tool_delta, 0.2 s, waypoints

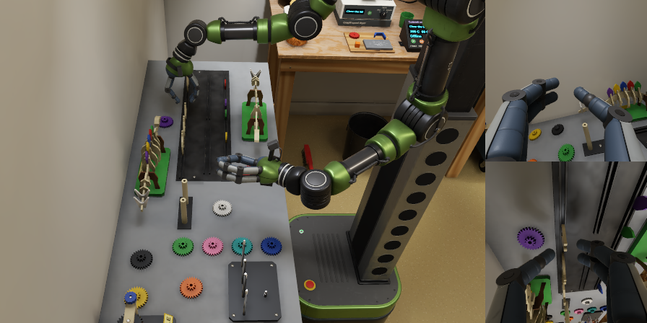R -153 994 1257, 12 97 -19, 98 -9 16, 32, tips 0 -25 145, 12 24 146, -12 24 147. L -9 818 779, -99 -12 1, -3 34 94, 22, tips 0 20 145, 12 -19 147, -12 -19 147. Base. Camera 1945, 4 72 70, 100 -5 0

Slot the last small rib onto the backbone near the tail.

R502499511500500500490t500505500i500495500m500495500 L500500500500500500499t500500500i500500500m500500500 B500500500
